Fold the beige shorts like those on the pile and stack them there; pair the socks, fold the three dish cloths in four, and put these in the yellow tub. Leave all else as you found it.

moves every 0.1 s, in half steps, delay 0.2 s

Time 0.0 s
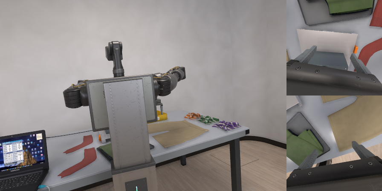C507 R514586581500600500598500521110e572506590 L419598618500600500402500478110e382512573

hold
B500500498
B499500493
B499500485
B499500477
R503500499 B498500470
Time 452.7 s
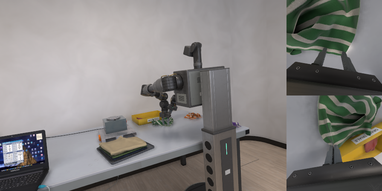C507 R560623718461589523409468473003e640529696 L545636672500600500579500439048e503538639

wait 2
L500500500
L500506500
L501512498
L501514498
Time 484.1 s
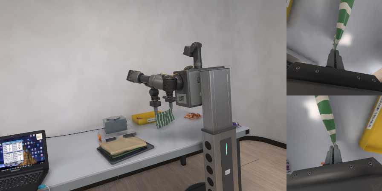C507 R563600693500600499428501570003e619505687 L520600649500600500571500430003e476502618

R445502543500484500500 L476502518500484500500
R442502544502484501500 L476502518500484500500
R446502541502484501500 L479502517500484500500
R461502528502484501500 L486502511501486503500
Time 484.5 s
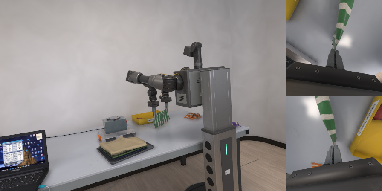C507 R553601701500600499421501561003e607509680 L516600652500600500579500439003e475503617

R480506515503488503500 L497506503503488503500
R513518495506494507500 L520514490504492506500
R537526482507498510500 L541524479505496509500
R547528475508498512500 L549530476506500511500
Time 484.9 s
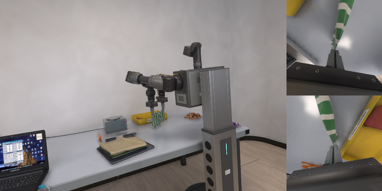C507 R545601707500600500415500552003e596515671 L512601655499600501585501447003e474504617

R545530475508500512500e584506561 L545534475508500512500e537514539
R540534475508500512500e578518551 L540536475508500512500
R535536477508500512500e566518539 L536538475508500512500
R535540477508500512500 L537538477508500512500
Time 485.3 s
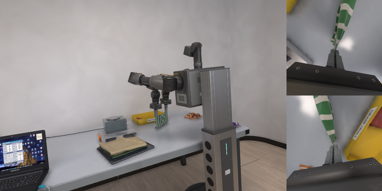C507 R553607702492600505415491551003e612513684 L521607650492600505585509449003e480507623

R537540477507500514500 L537540477508500512500
R537538477507500514500 L537538477509500513500
R537538477507500514500 L537538477508500515500
R536538479508500515500 L534538478508500515500e596530554
